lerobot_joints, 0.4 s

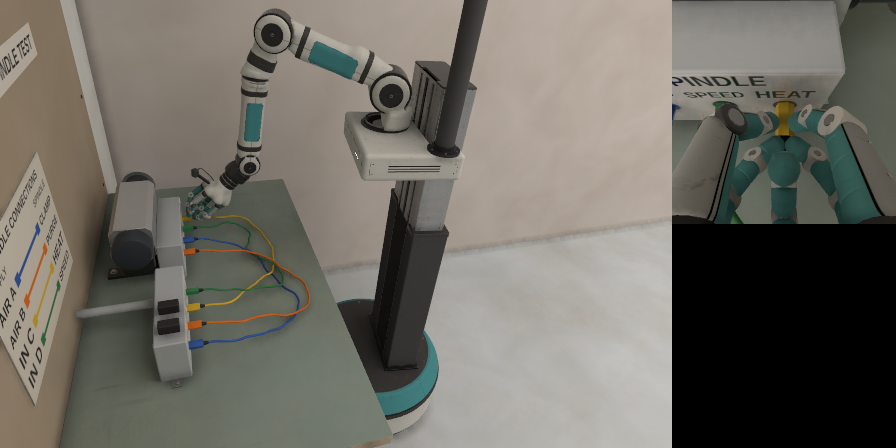R joints 9 62 111 -20 -39 147, 651 -34 72, 71 11 -70, -47 -67 -58, 18, tips 0 -21 147, 19 -6 147, 4 9 144, 12 -17 93, -8 0 143. Torso joints 863. Base. Camera 422 1255 904, -15 -82 -56, -99 14 7
{"j1.pos": 8.6, "j2.pos": 61.6, "j3.pos": 111.4, "j4.pos": -20.0, "j5.pos": -39.2, "j6.pos": 147.4, "grip.pos": 12, "thumb_x.pos": 0.0, "thumb_y.pos": -20.7, "thumb_z.pos": 146.8, "index_x.pos": 19.3, "index_y.pos": -6.5, "index_z.pos": 147.0, "middle_x.pos": 4.0, "middle_y.pos": 9.4, "middle_z.pos": 144.1, "ring_x.pos": 12.1, "ring_y.pos": -16.7, "ring_z.pos": 93.4, "little_x.pos": -8.3, "little_y.pos": -0.1, "little_z.pos": 143.4, "t1.pos": 863.3, "forward.pos": 0.0, "left.pos": 0.0, "turn_left.pos": 0.0}

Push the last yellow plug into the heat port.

{"j1.pos": 8.6, "j2.pos": 61.7, "j3.pos": 111.3, "j4.pos": -20.1, "j5.pos": -39.7, "j6.pos": 147.4, "grip.pos": 18, "thumb_x.pos": 0.0, "thumb_y.pos": -28.7, "thumb_z.pos": 146.8, "index_x.pos": 27.3, "index_y.pos": -8.8, "index_z.pos": 147.0, "middle_x.pos": 10.4, "middle_y.pos": 14.4, "middle_z.pos": 144.0, "ring_x.pos": 12.1, "ring_y.pos": -17.1, "ring_z.pos": 94.0, "little_x.pos": -15.9, "little_y.pos": -3.8, "little_z.pos": 143.8, "t1.pos": 863.2, "forward.pos": 0.0, "left.pos": -0.1, "turn_left.pos": 0.0}
